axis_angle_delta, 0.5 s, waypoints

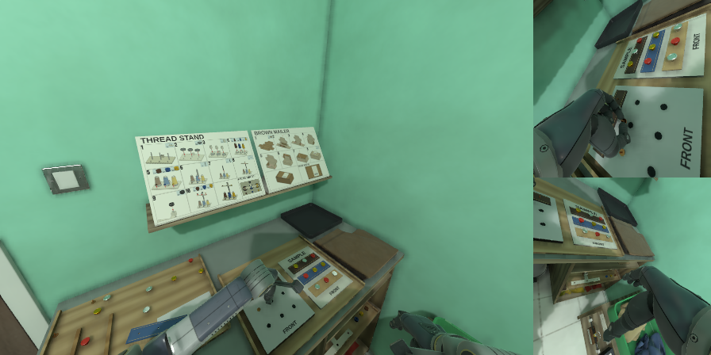R 345 -364 107, 5 -4 -100, 95 -31 6, 96, tips 15 -12 123, 21 106 124, 4 106 125, -13 107 122, -28 104 102. L 567 -71 39, 0 0 -100, -96 29 0, 1, tips 18 -35 106, 19 -56 108, 7 -44 65, -10 -42 58, -22 -41 53. Base. Camera 126 -11 635, 94 -10 -34, -10 -99 0

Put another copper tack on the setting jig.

right position: 0.0 0.0 0.0
left position: 0.0 0.2 -0.3; thumb: 0.1 -0.4 -0.2; index: 0.1 0.3 -0.2; middle: 0.0 0.0 0.1; ring: 0.0 0.0 0.0; little: 0.0 0.0 0.0
